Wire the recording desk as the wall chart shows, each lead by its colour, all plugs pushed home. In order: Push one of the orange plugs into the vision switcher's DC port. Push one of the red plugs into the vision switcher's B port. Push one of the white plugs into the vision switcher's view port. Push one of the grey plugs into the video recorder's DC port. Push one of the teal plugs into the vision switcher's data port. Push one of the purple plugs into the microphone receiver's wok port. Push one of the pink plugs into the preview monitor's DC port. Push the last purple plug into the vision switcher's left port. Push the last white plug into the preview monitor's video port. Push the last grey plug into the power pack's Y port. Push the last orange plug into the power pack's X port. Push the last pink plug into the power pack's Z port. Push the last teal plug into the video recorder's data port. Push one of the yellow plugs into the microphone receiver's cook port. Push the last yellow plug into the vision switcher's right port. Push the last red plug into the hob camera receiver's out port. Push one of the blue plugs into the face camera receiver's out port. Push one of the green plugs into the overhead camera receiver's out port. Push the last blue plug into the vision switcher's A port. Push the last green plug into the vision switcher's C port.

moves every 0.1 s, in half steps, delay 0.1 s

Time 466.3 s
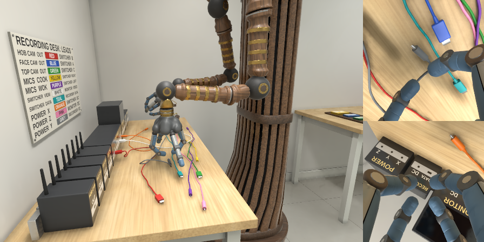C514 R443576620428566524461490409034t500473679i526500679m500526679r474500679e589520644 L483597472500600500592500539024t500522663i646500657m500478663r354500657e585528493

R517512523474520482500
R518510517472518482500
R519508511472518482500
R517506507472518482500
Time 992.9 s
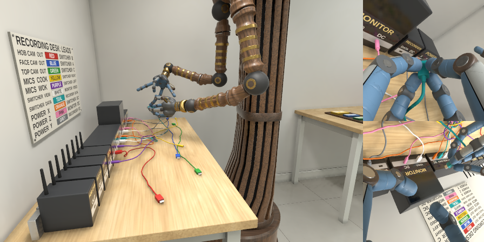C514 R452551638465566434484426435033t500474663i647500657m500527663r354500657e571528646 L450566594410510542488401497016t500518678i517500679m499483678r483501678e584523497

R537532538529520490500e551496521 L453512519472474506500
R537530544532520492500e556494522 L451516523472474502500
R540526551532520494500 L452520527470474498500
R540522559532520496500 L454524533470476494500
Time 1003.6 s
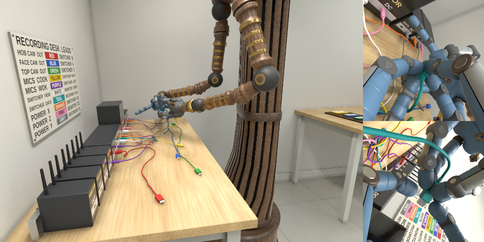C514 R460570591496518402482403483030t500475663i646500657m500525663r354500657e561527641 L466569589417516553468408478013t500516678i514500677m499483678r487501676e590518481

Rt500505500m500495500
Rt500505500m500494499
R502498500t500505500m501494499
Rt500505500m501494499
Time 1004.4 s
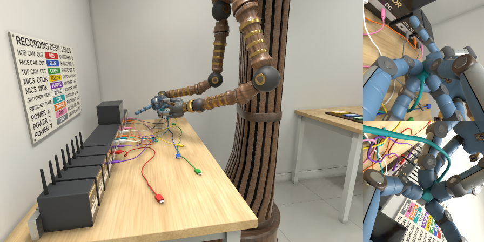C514 R460570591496518402482403483014t500485664i646500657m499518664r354500657e561527641 L466569589417516553468408478013t500516678i514500677m499483678r487501676e590518481

Rt500505495i493500506m501489492r507500506
Ri492500506r508500506
Ri492500506r508500506
Ri492500506r508500506
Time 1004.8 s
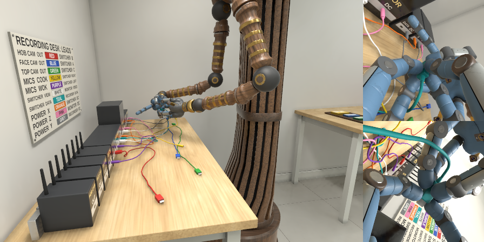C514 R460570591496518402482403483012t500485662i638500663m499516662r363500664e561527641 L466569590417516553468408478013t500516678i514500677m499483678r487501676e590518481

Ri492500506r508500505
Ri492500505r508500505
Ri492501505r508500505
Ri492501505r508500505
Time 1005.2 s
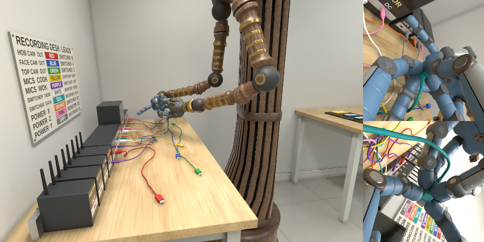C514 R460570591496518402482403483012t500485662i632499668m499516662r371500670e561527641 L466569590417516553468408478013t500516678i514500677m499483678r487501676e590518481

Ri492501505r509500505
Ri492501505r509500504
Ri491501505r507500503
hold
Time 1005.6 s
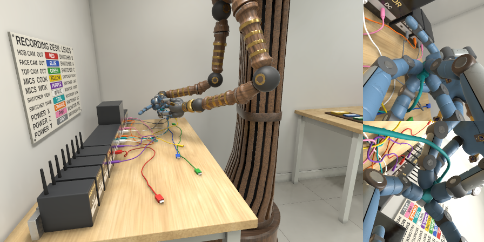C514 R460570591496518402482403483012t500485662i626499672m499516662r382500676e561527641 L466569590417517553467408478013t500516678i514500677m499483678r487501676e590518481

Ri492501504 Lt500497499i495500498m500507497r504499498
Lt500499499i498500499m500502499r501500499
Ri492501504 Lt500501500i501500500m500499500r499500500
Lt500501500m500499500r499500500
Lt500502500i502500500m500498500r498500500
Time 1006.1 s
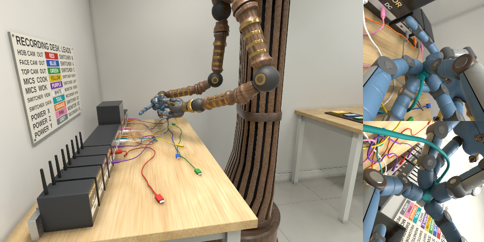C514 R460570591496518402482403483012t500485662i622499674m499516662r384500677e561527641 L466569589417517553467408478014t500516678i515499678m499482679r486501677e590518481

Lt500503500i503500500m500498500r497500500
Lt500507500i507500500m500494499r492499500
Lt500511501i510500501m501492500r487499502
Lt500512501r486498502
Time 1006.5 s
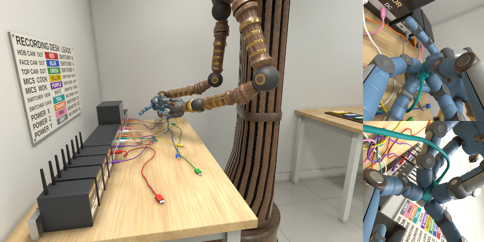C514 R460570591496518402482403483012t500485662i620499675m499516662r384500677e561527641 L466568589417516553467408478020t500519677i518499677m499480678r484501676e590518481

Lt500509502r487498503
Lt500506501i503500500r491498502
Lt500499500
Lt500497500
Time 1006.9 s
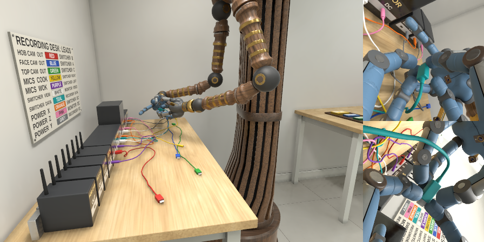C514 R461570591496518402482403483012t500485662i620499675m500516662r384500677e561527641 L466568589417516553467408478039t500532679i526499678m500473679r470501679e590518481

Lt500496500i501501501r498498501
Lt500497500r500498501
Rt500506496m500492495
L506500500t500498500r502499500
L516498493r502499500
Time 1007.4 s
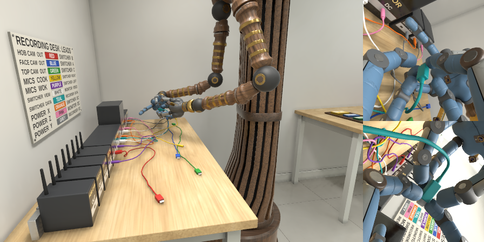C514 R460570591496518402482403483012t500485662i619499675m500516662r384500677e561527641 L466568589417516553467408477035t500528679i528500679m500473679r469500680e590517481

L527496486500500500500r502499500
L533494484506498496500r502499499
L531492486516498493500r502499499
L525494490523498488500t500501500r502499499
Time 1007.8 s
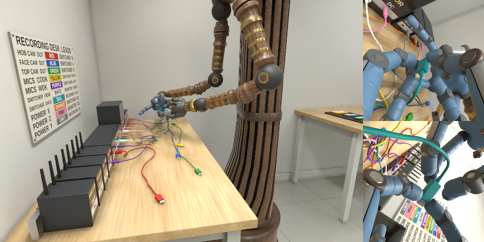C514 R460570591496518402482403483012t500485662i617499676m500516662r384500677e561527641 L471567587417517553465410474034t500527679i528500679m500473679r471500679e593515476

L520494495529498484500
L516494497531498482500r501501500
L518494499529498482500
L516494499523498484500
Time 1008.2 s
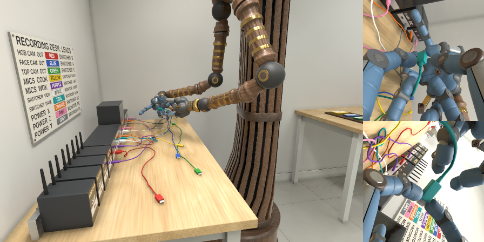C514 R460570591496518402482403483012t500485662i616500677m500516662r384500677e561527641 L475567585418516555456421457035t500528679i528500679m501473679r472499679e590513471

L512496499515498489500m499500500
Rm498492495 L506498500508500495500
hold
L502500500500500500500
